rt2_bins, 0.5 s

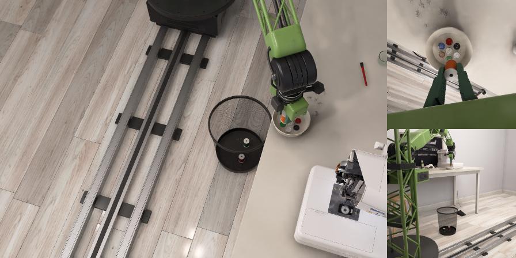R 1127 38 813, 0 1 -100, 97 23 0, 23. Base. Camera 1718 -279 2062, -45 4 -89, 25 97 -8

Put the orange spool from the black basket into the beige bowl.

0 128 128 101 128 128 128 255 128 128 128
